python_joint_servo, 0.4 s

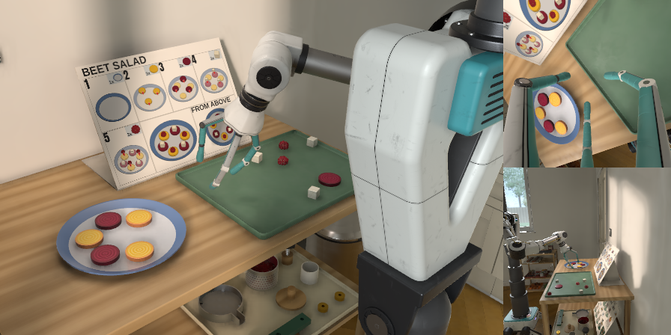R joints 44 43 -49 105 -131 80 28, 581 -131 89, 41 15 -90, -86 -27 -43, 77, tips 0 -45 199, 39 23 199, -39 23 199. Torso joints 472. Base. Camera -251 497 686, 65 -58 -49, -65 -76 2
arm.servo_j([0.769, 0.758, -0.847, 1.831, -2.290, 1.391, 0.493])
arm.gripper.move(0.077)
arm.move_thumb(0.000, -0.045, 0.199)
arm.move_index(0.039, 0.023, 0.199)
arm.move_middle(-0.039, 0.023, 0.199)
torso.move(0.472)
base.move(0.000, 0.000, 0.000)

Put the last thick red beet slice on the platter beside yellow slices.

arm.servo_j([0.656, 0.959, -0.753, 1.975, -2.319, 1.448, 0.812])
arm.gripper.move(0.078)
arm.move_middle(-0.038, 0.023, 0.199)
